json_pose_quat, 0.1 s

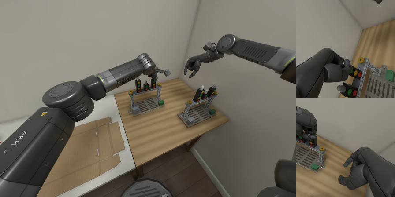R 599 -353 273, -6 25 -97, 97 24 0, 15, tips 15 25 124, 15 68 126, 6 43 74, -10 40 66, -21 39 60. L 651 -147 215, 21 1 -98, -84 52 -18, 0, tips 35 -65 102, 20 -42 63, 6 -41 63, -10 -37 59, -22 -37 55. Base. Head -10 40. Camera 112 -17 588, 71 -13 -70, -17 -98 1
{"right": {"position": [0.599, -0.353, 0.273], "rotation": [0.101, -0.610, -0.782, -0.081], "gripper": 0.015, "thumb": [0.015, 0.025, 0.124], "index": [0.015, 0.068, 0.126], "middle": [0.006, 0.043, 0.074], "ring": [-0.010, 0.040, 0.066], "little": [-0.021, 0.039, 0.060]}, "left": {"position": [0.651, -0.147, 0.215], "rotation": [0.096, -0.488, 0.866, -0.050], "gripper": 0.000, "thumb": [0.035, -0.065, 0.102], "index": [0.020, -0.042, 0.063], "middle": [0.006, -0.041, 0.063], "ring": [-0.010, -0.037, 0.059], "little": [-0.022, -0.037, 0.055]}, "base": [0.000, 0.000, 0.000], "head": [-0.176, 0.697]}

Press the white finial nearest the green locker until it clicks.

{"right": {"position": [0.600, -0.353, 0.273], "middle": [0.006, 0.044, 0.073]}, "left": {"position": [0.651, -0.146, 0.201], "rotation": [0.093, -0.488, 0.866, -0.045], "thumb": [0.034, -0.065, 0.102], "index": [0.020, -0.042, 0.064], "middle": [0.006, -0.040, 0.064]}, "head": [-0.179, 0.697]}
